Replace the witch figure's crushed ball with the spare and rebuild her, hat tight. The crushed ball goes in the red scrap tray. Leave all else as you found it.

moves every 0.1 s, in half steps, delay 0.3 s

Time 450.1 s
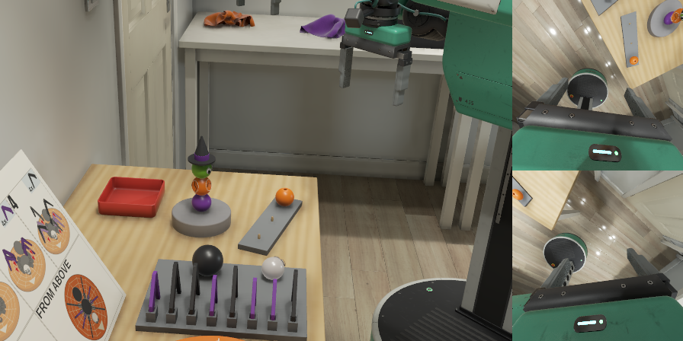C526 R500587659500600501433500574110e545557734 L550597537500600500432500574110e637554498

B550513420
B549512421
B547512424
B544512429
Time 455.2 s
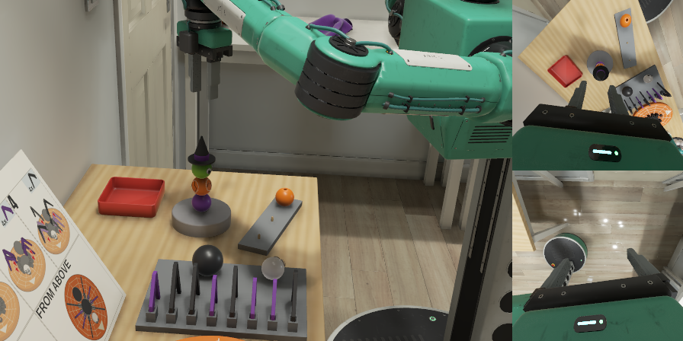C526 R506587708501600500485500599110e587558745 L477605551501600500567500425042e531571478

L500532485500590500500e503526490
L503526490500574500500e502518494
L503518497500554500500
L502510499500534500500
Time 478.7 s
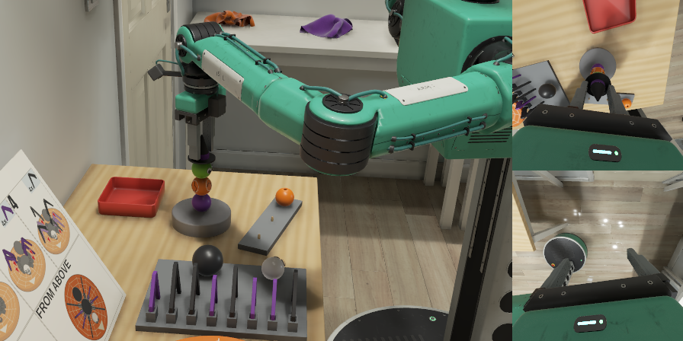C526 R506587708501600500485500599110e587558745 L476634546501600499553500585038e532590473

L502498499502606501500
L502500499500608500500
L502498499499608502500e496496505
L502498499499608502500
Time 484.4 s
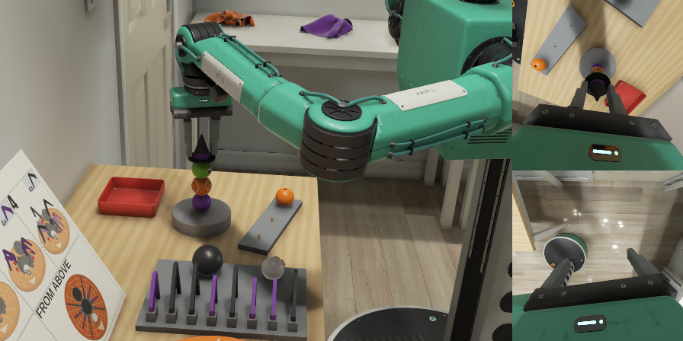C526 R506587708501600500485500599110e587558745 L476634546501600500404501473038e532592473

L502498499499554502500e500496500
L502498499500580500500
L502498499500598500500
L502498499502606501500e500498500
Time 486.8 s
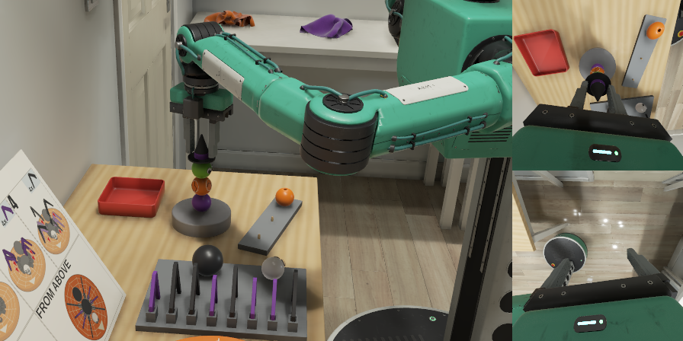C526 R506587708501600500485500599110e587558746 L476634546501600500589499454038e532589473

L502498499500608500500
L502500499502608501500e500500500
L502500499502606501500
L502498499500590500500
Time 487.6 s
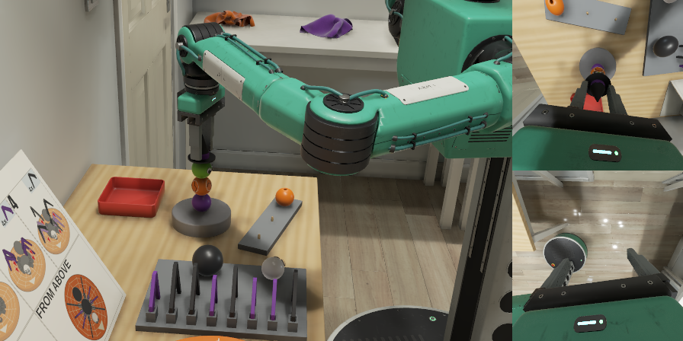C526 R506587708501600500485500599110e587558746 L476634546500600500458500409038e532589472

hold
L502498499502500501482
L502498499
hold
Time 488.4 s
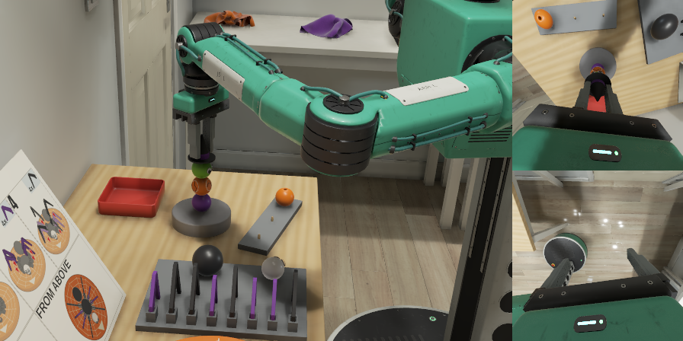C526 R506587708501600500485500599110e587558746 L476634546500600500442500418027e532590472

L502502499500420500500
L502504499500402500500
L502504499500392500500
L502504499500390500500e496500505
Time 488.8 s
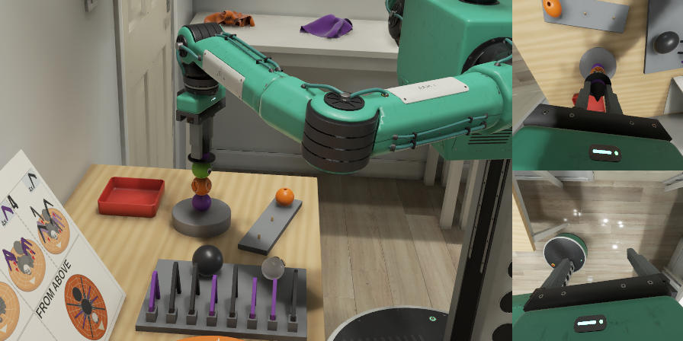C526 R506587708501600500485500599110e587558745 L476634546500600500460500408027e532589472

L502504499500390500500
L502504499500390500500
L502504499501390498500
L502504499501390498500
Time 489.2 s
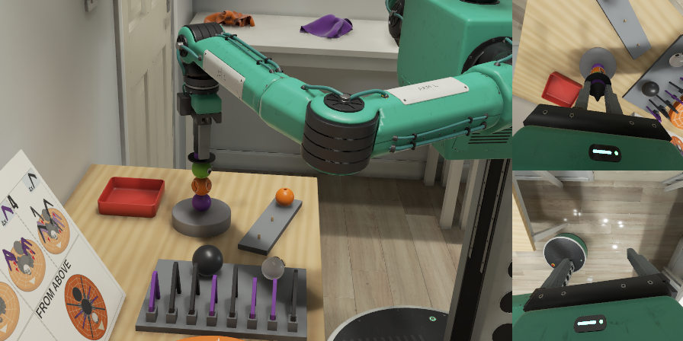C526 R506587708501600500485500599110e587558745 L476634546500600500543500410027e532589472

L502504499500390500500e496500505
L502504501500390500500
L502504501500390500500
L502504501500390500500
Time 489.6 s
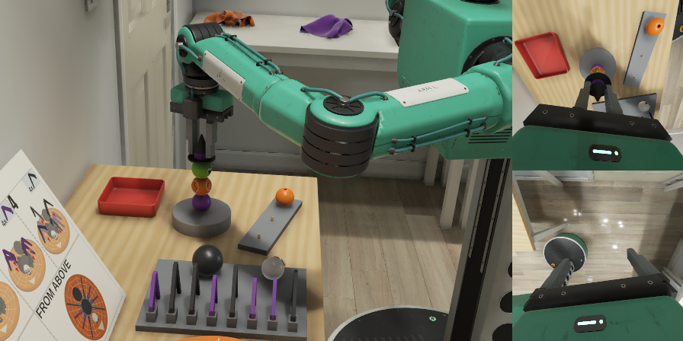C526 R506587708501600500485500599110e587558745 L476634546500600500595500468027e532590473

L502502501501390498500e496500505
L502502501501390498500
L502500501500390500500
L502500499500392500500
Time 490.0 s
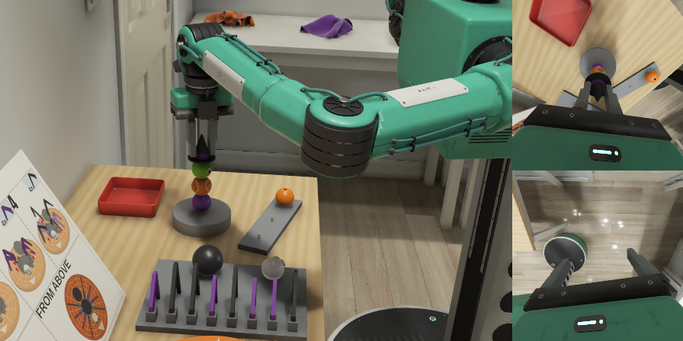C526 R506587708501600500485500599110e587558745 L477634546500600499589500546027e532591473

L501498498502408501500
L501496498502428501500e500498500
L502494499500460500500
L502492499500486500500
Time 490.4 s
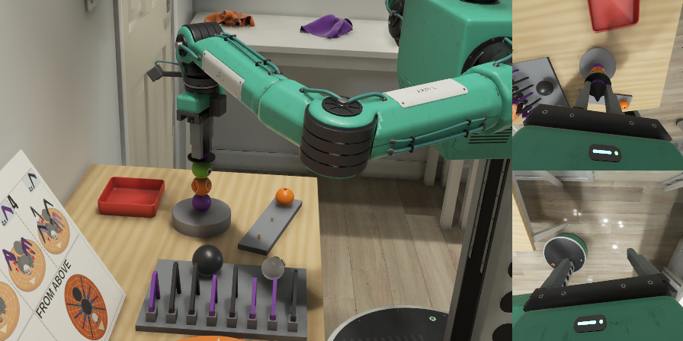C526 R506587708501600500485500599110e587558745 L477634546501600499530500595027e532591473

hold
hold
L501498498499500502500
hold
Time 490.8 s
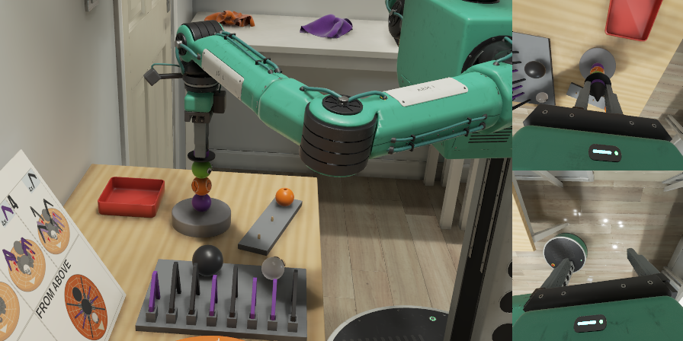C526 R506587708501600500485500599110e587558745 L476633546501600500506500600027e532590473

hold
L502488499
L501476502
L504468520
L506468543
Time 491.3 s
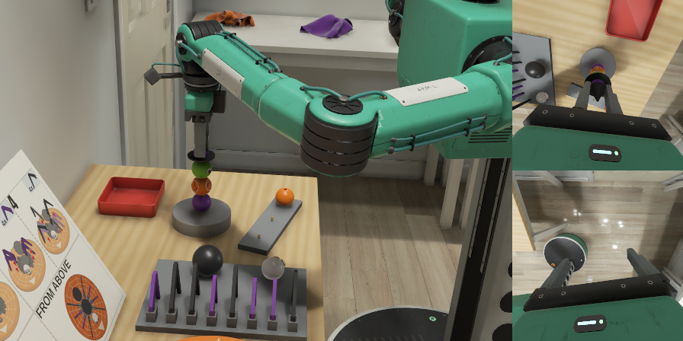C526 R506587708501600500485500599110e587558745 L476633546501600499506501600027e532590473

L507480575
L508494598
L509516603e462504576
L508540592e472514567
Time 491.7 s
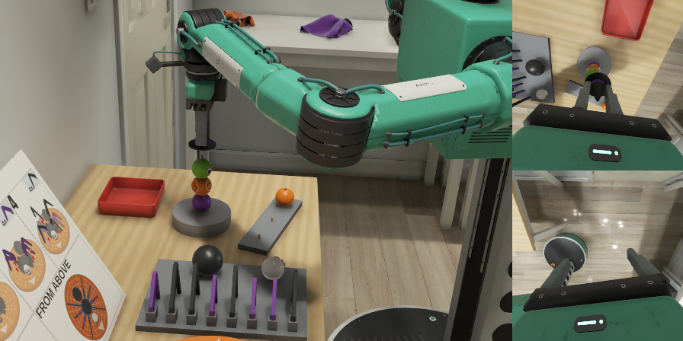C526 R506587708501600501485500599110e587558745 L477628550500600500506500600027e530588476

L505570558
L505596525
L503612503
L502612499502500501500
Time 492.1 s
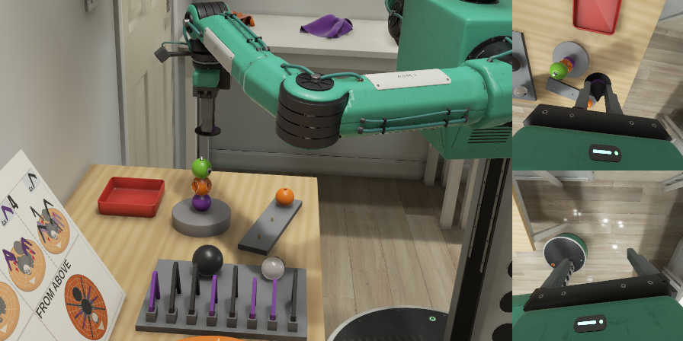C526 R506587708501600500485500599110e587558745 L478631571501600499506501600027e523588491

L502604499e505550504
L502590499
L502564499
L502540499
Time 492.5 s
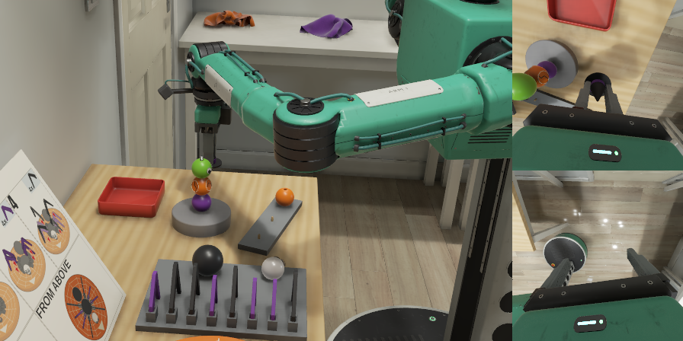C526 R506587707501600501485500599110e587558745 L478653575501600500506500600027e523601493

L502524499
L503516497500500500527
hold
L501502498
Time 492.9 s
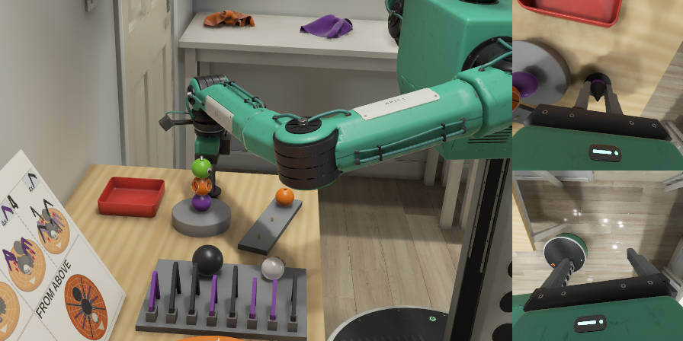C526 R506587708501600500485500599110e587558745 L478668575500600500506500600027e524608494

hold
hold
hold
L502486499
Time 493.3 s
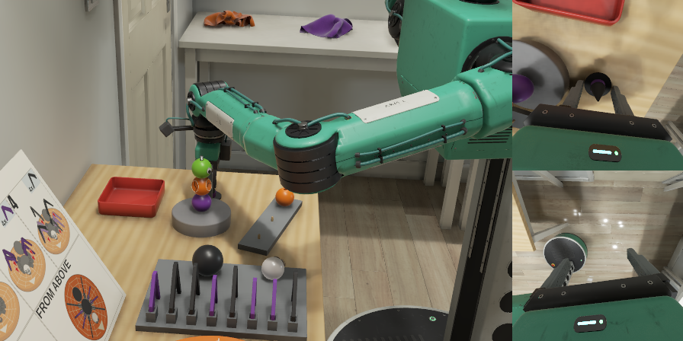C526 R506587708501600500485500599110e587558745 L478671574501600500506500600054e524609494

L502474499
L502452499
L502434499
L502414499e492452500
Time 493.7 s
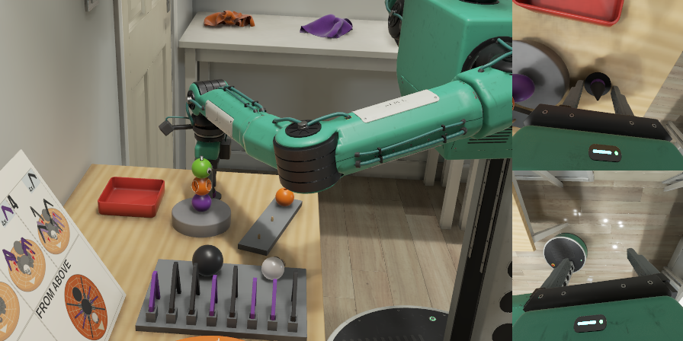C526 R506587708501600500485500599110e587558745 L478669575501600500506500600054e524609494

L502402499
L501394498
L502396492
L500406471500506500500
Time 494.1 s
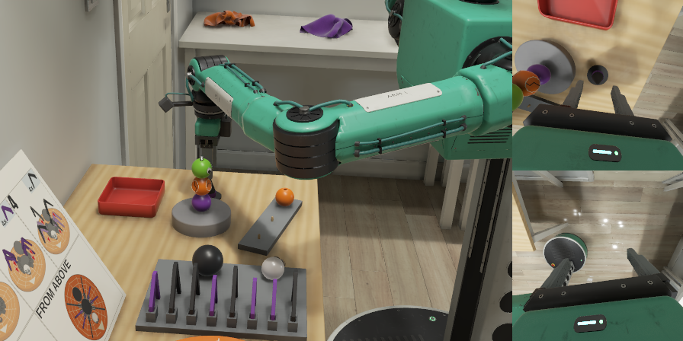C526 R506587708501600500485500599110e587558745 L478654575500600500506500600054e523602493

L500422444500512500500
L498452418500516500500
L496478403500520500500e530486436
L496496403500520500500
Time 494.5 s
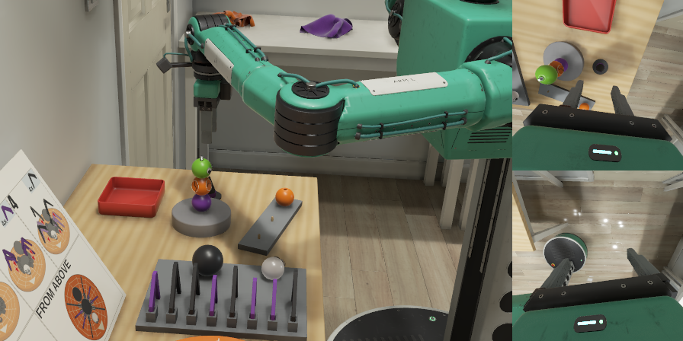C526 R506587708501600500485500599110e587558745 L478636572500600500507500600054e523592491

L499500414500518500500
L501510442500512500500
L500516471
L501514490
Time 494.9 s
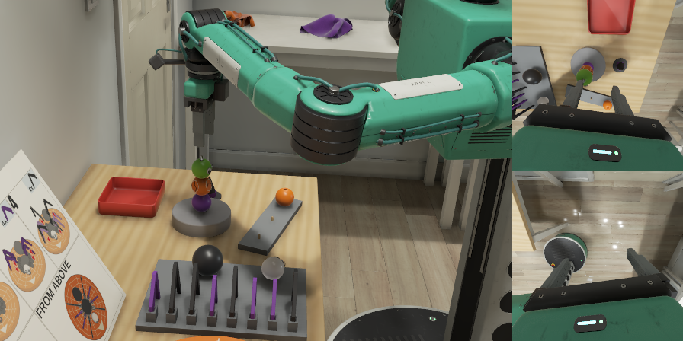C526 R506587707501600500485500599110e587558745 L477629554500600500521500598054e529588478

hold
hold
hold
hold
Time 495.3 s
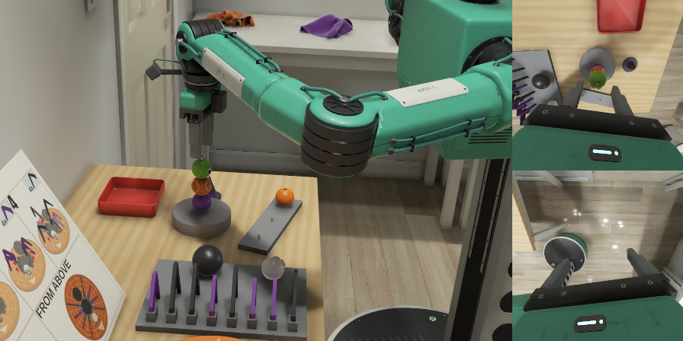C526 R506587708501600500485500599110e587558745 L476632546500600500526500597054e532590473

L501512498
L500528500
L501544498
L502550499
L502542499
L502528499
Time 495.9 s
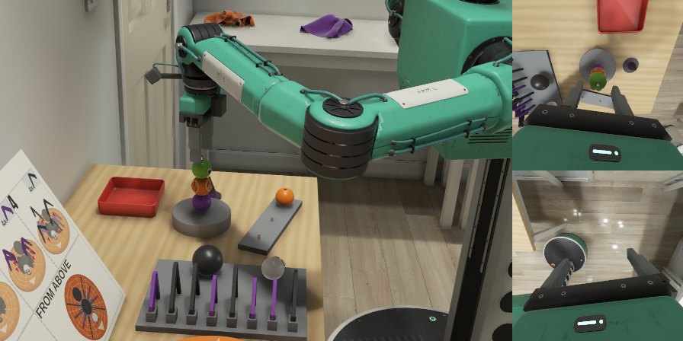C526 R506587708501600500485500599110e587558745 L476634546500600500526500597054e532592473

L502512499
hold
L502498499
hold
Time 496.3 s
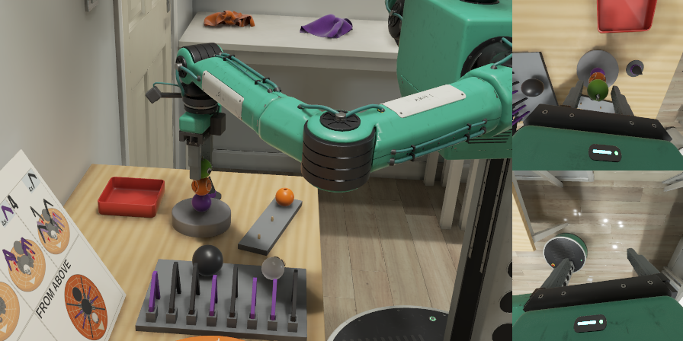C526 R506587708501600500485500599110e587558745 L476644546500600500526500597054e533596473

hold
L502498499500500500478
hold
hold
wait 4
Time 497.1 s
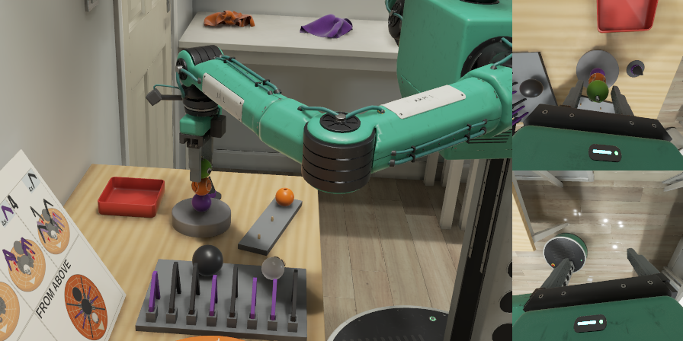C526 R506587708501600500485500599110e587558745 L476645546500600500526500597054e533597472

hold
L502492499
L502482499e498484501
L502470499
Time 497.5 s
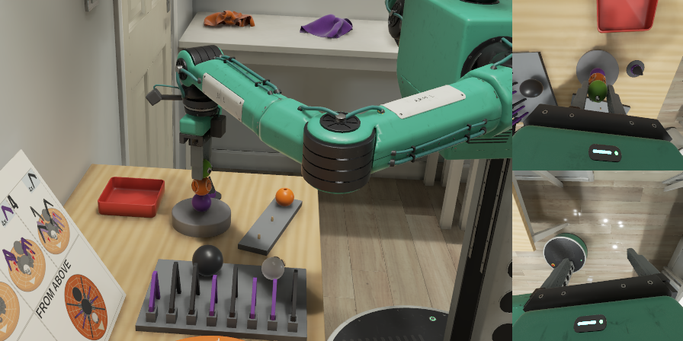C526 R506587708501600500485500599110e587558745 L476645546500600500526500597035e533597472

L501460498
L502454499
L502450499
L514456489
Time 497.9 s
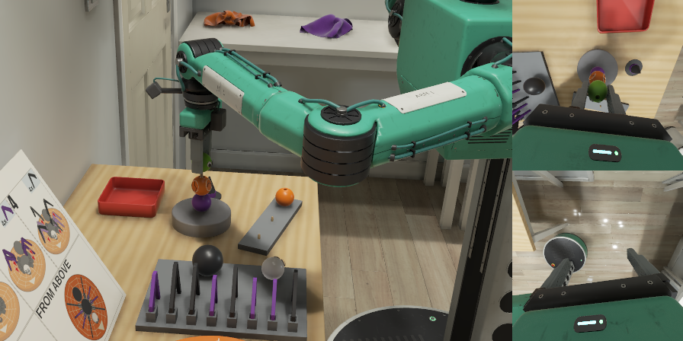C526 R506587708501600500485500599110e587558745 L476640546500600500526500597035e532594472

L536466477
L562480462
L582496450
L592514444
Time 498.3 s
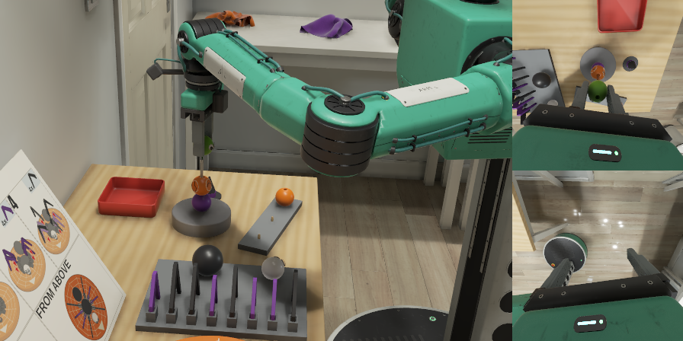C526 R506587708501600500485500599110e587558745 L478631545500600500526500597035e533590472

L595524443e567510430
L581544451
L562570462
L539592476
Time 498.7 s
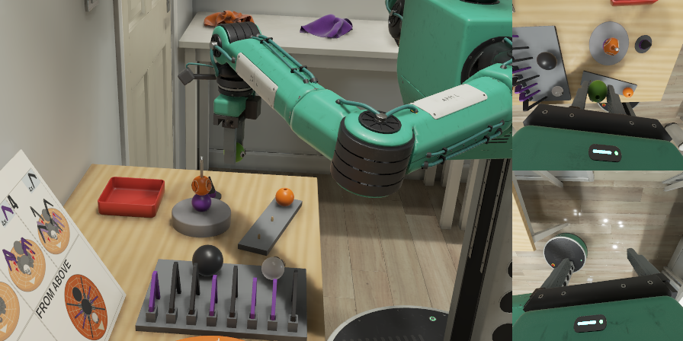C526 R506587708501600500485500599110e587558745 L492631536500600500526500597035e542591459

L518594489
L507580498
L502552499
L502528499
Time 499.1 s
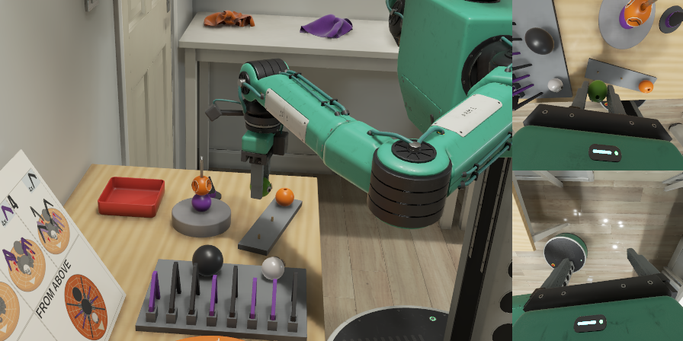C526 R506587708501600500485500599110e587558746 L506647528500600500526500597035e554597449

hold
hold
hold
hold
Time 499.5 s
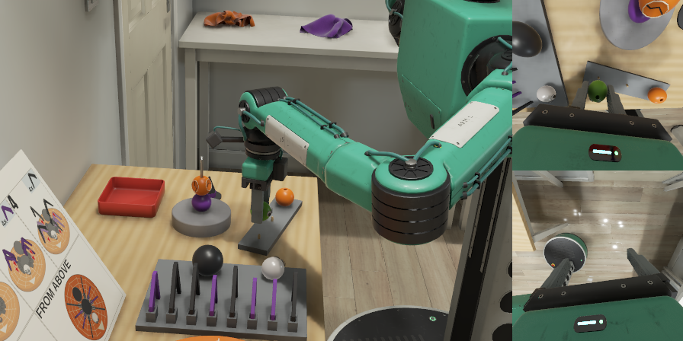C526 R506587708501600500485500599110e587558746 L506657528501600500526500597035e555603449

hold
L500512500
L499526502
L502534501
L502536501e499512502
L502530499e499510502
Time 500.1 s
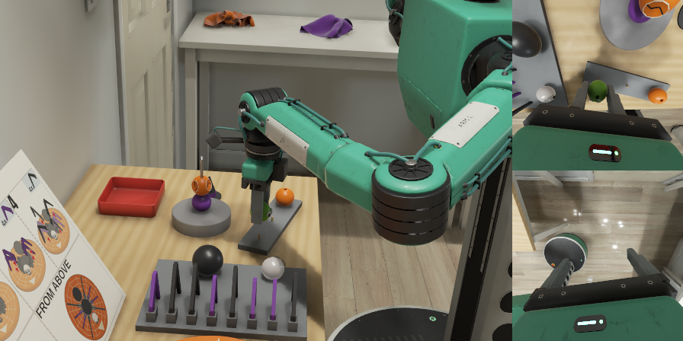C526 R506587708501600500485500599110e587558746 L506658528500600500526500597035e555603449

L501518498e499508502
L502514499e499504502
L502512499
L502508499
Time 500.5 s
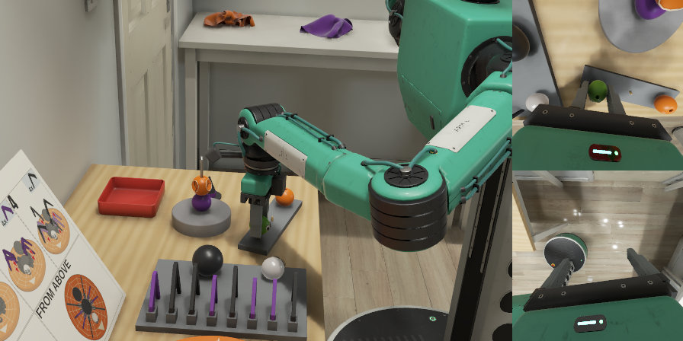C526 R506587708501600500485500599110e587558745 L506665528500600500526500597035e555606450

hold
hold
L502500499500502500519
hold
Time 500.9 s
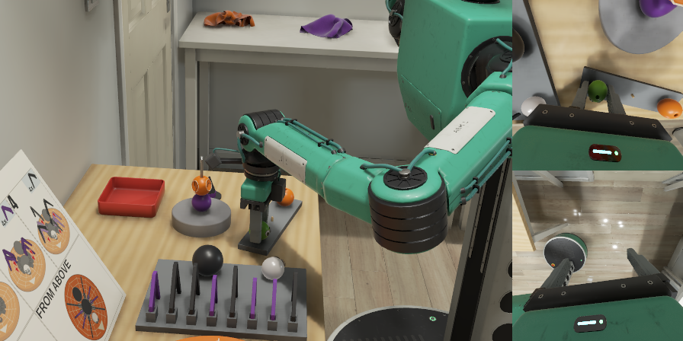C526 R506587708501600500485500599110e587558745 L506668528500600500526500597035e555607450

L502500499500500500500
hold
L501494498
L501486498
L502472499
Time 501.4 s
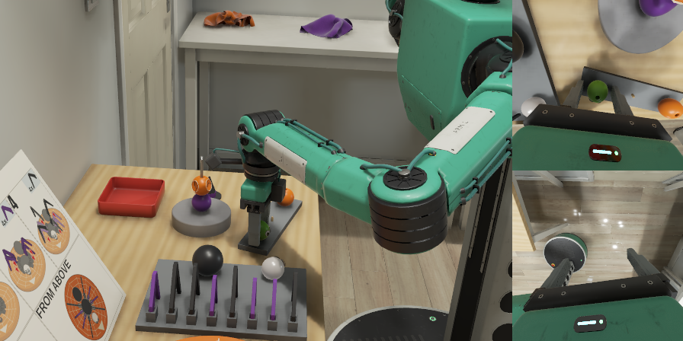C526 R506587708501600500485500599110e587558745 L506668528501600500526500596054e555607450

L502456499
L502436501
L502412501
L498398501
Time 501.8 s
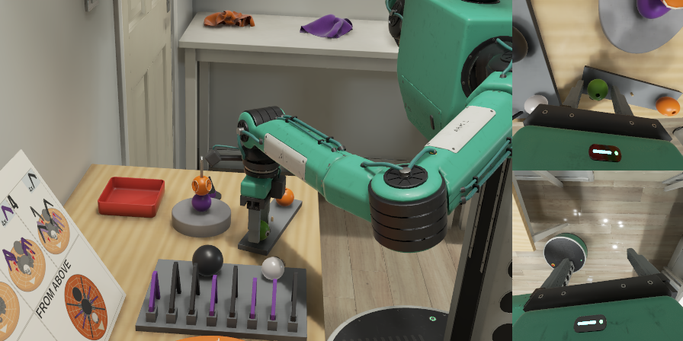C526 R506587708501600500485500599110e587558745 L506666528500600500526500597054e555606450

L490394505
L472406517500496500500e466454523
L448426533500488500500
L426450545500484500500
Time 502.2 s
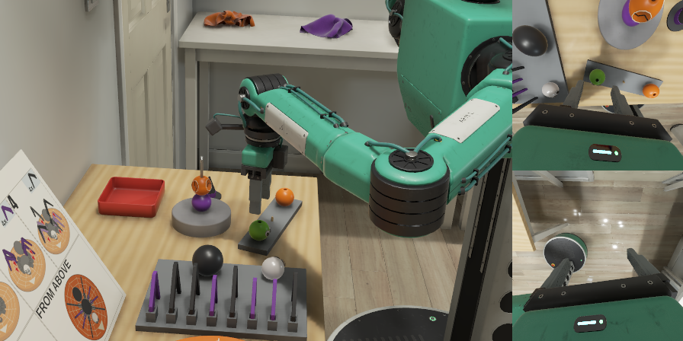C526 R506587708501600500485500599110e587558745 L505648528500600500526500597054e554599449

L414470549500482500500
L414484549500482500500
L420490549500482500500
L439498536499486502500
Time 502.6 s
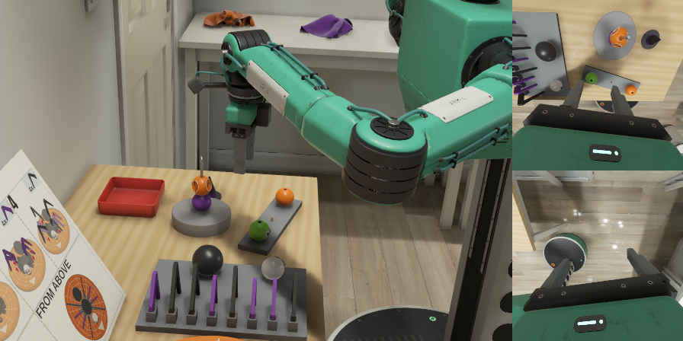C526 R506587708501600501485500599110e587558745 L497633533500600500521500598054e544591457

L465510521499492502500
L488516507
hold
hold
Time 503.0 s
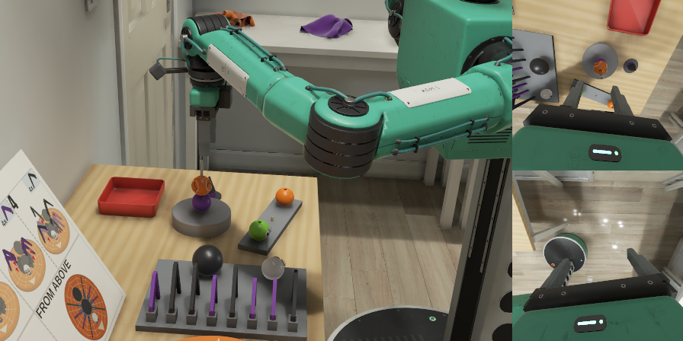C526 R506587708501600500485500599110e587558745 L478630545501600500507500600054e533589472

L501498498
hold
hold
hold
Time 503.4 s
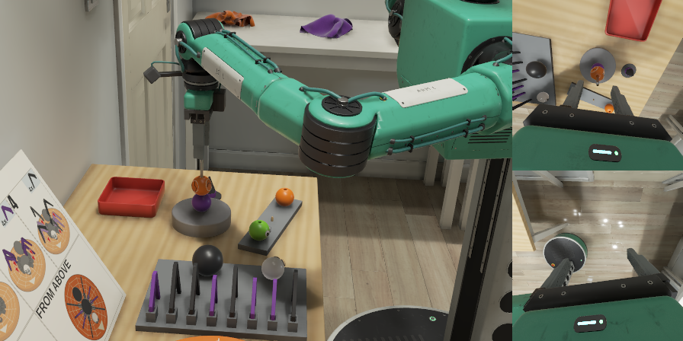C526 R506587707501600501485500599110e587558745 L476632546501600499506501600054e532590473

L502508499
L501520498e500502500
L501538498e499514502
L501552496e502524499
L502562499
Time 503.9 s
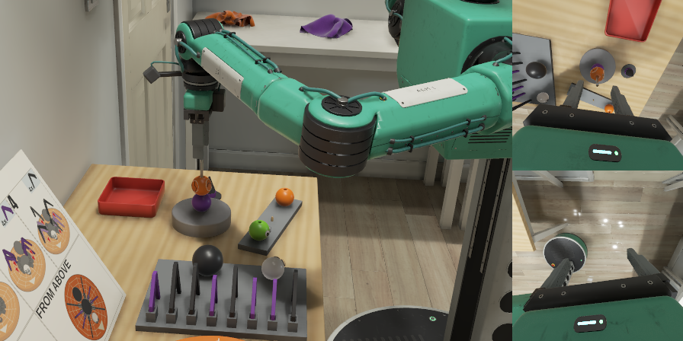C526 R506587708501600500485500599110e587558745 L476633546501600499506501600054e532591473

L503562497
L502552499
L502540499
L502528499
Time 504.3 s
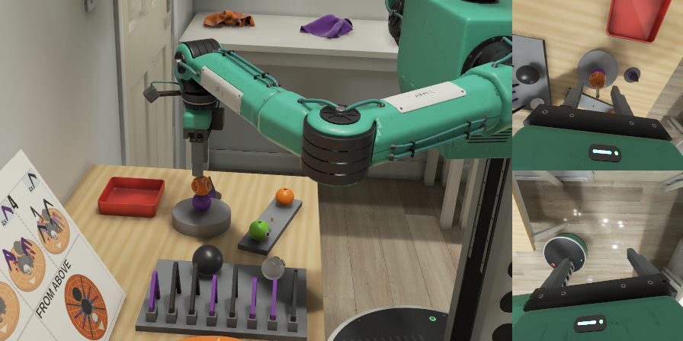C526 R506587708501600500485500599110e587558745 L476642546501600499506501600054e532595473

L502518499
L502508499
hold
hold
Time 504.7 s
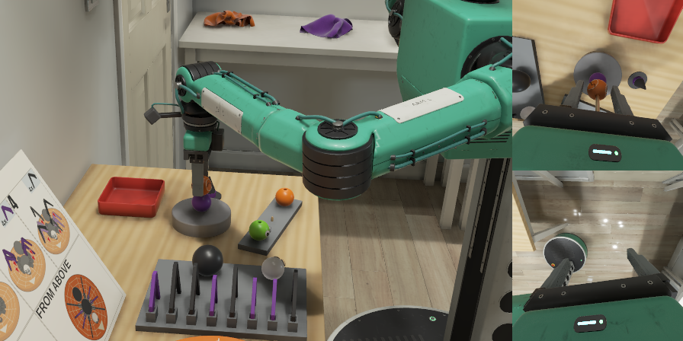C526 R506587708501600500485500599110e587558745 L476653546501600499506501600054e533600473

hold
hold
L502498499500500500478
hold
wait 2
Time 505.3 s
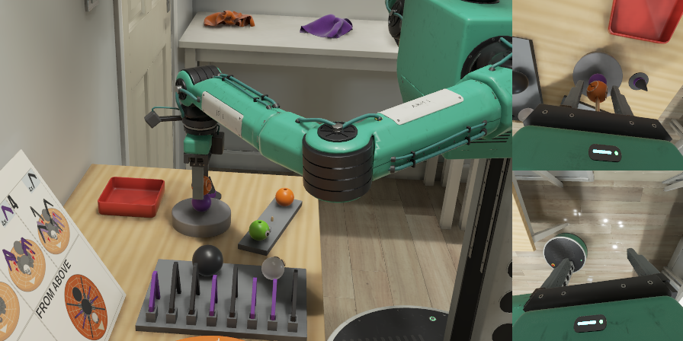C526 R506587708501600500485500599110e587558745 L476654546501600499506501600054e533601473

L501492498
L501482498
L502470499
L502458499
